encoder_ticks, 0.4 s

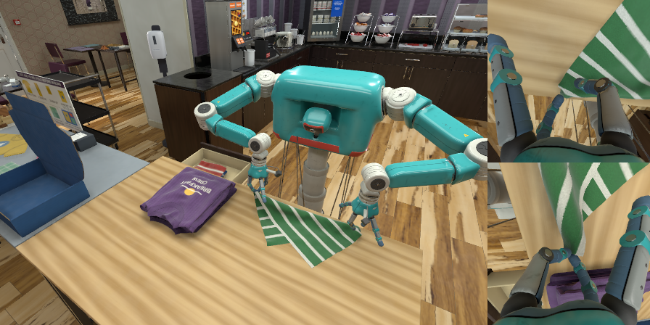R joints 62 44 -76 119 -117 83 -47, 369 -140 897, 11 2 -99, 69 -72 6, 0, tips 0 -4 121, 96 0 108, 0 9 122, -95 0 110. L joints 57 64 -73 120 -107 77 31, 368 263 897, -1 -1 -100, 80 -60 0, 27, tips 0 20 123, 95 0 109, 0 -20 123, -96 0 108. Torso joints 509. Base. Camera 1112 254 1590, -71 -44 -55, -51 86 -2
2758,2551,1182,3399,712,2993,1518,0,0,-4,121,96,0,108,0,9,122,-95,0,110,2695,2777,1220,3411,833,2928,2402,27,0,20,123,95,0,109,0,-20,123,-96,0,108,509,0,0,2048

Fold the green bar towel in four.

2758,2551,1182,3399,712,2993,1518,0,0,1,119,96,0,109,0,-1,117,-97,0,109,2725,2698,1246,3307,855,2963,2555,27,0,20,123,97,0,108,0,-20,123,-96,0,108,509,0,0,2048
